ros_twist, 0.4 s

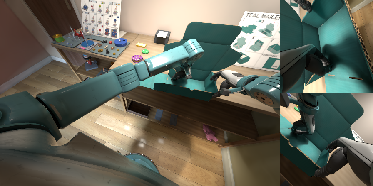R 593 -184 884, 23 5 -97, 96 18 23, 80, tips 15 -1 125, 21 94 126, 4 94 124. L 645 -2 818, 1 47 -88, -68 65 33, 0, tips 13 -34 124, 20 -47 124, 5 -47 123. Base. Camera 184 29 1231, 54 24 -81, 40 -92 0

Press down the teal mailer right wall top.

right_twist: {linear: {x: -0.001, y: 0.002, z: -0.017}, angular: {x: 0.00, y: 0.01, z: -0.01}}
right_gripper: {position: 0.080}
right_thumb: {thumb_x: 0.000, thumb_y: 0.000, thumb_z: 0.000}
right_index: {index_x: 0.000, index_y: 0.000, index_z: 0.000}
right_middle: {middle_x: 0.000, middle_y: 0.000, middle_z: 0.000}
left_twist: {linear: {x: 0.000, y: 0.000, z: 0.000}, angular: {x: 0.00, y: 0.00, z: 0.00}}
left_gripper: {position: 0.001}
left_thumb: {thumb_x: 0.000, thumb_y: 0.000, thumb_z: 0.000}
left_index: {index_x: 0.000, index_y: 0.000, index_z: 0.000}
left_middle: {middle_x: 0.000, middle_y: 0.000, middle_z: 0.000}
cmd_vel: {linear: {x: 0.000, y: 0.000}, angular: {z: 0.000}}
